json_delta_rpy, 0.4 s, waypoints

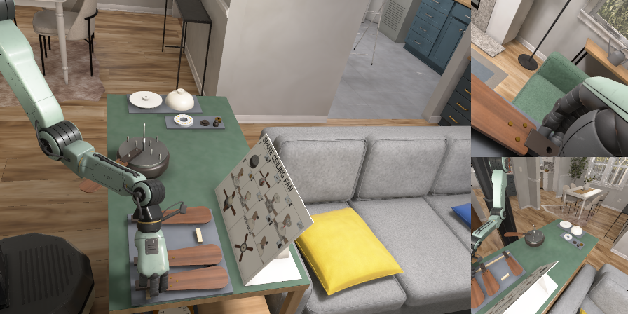R 398 -616 34, 0 0 -100, -19 -98 0, 20, tips 20 35 148, 31 75 150, 8 75 149, -14 48 74. Base. Camera 172 -1248 1014, 43 68 -60, 89 -42 16

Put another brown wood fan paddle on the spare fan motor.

{"arm": {"position": {"x": -0.6, "y": 0.8, "z": 10.3}, "rotation": {"roll": -0.6, "pitch": -2.4, "yaw": 0.5}, "grip": 0.05, "thumb": {"thumb_x": 3.1, "thumb_y": 26.0, "thumb_z": -9.0}, "index": {"index_x": -2.0, "index_y": -14.0, "index_z": -5.0}, "middle": {"middle_x": 0.0, "middle_y": -11.0, "middle_z": -4.0}, "ring": {"ring_x": 0.0, "ring_y": 1.8, "ring_z": -4.9}}, "base": {"forward": 0.1, "left": 0.0, "turn_left": 0.0}}
